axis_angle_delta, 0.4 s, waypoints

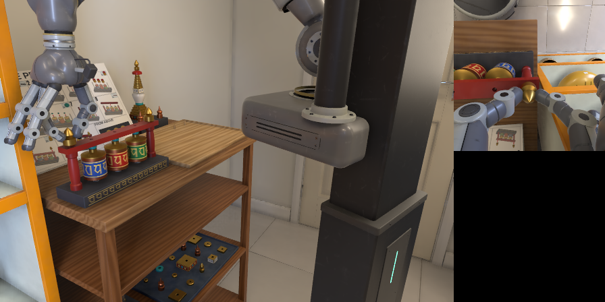R 400 455 174, -1 5 -100, -25 97 5, 16, tips 0 -21 176, 30 101 173, 0 18 178, -30 105 172. Base. Camera -381 669 396, 71 -62 -34, -65 -76 2

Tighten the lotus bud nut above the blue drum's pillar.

position: -0.1 0.0 0.1; rotation: -0.01 0.00 1.00 8.6; gripper: 1.4; thumb: 0.0 -0.1 0.0; index: 0.0 0.0 0.0; middle: 0.0 0.1 0.0; ring: 0.0 -0.1 0.0
base: 0.0 0.0 0.0
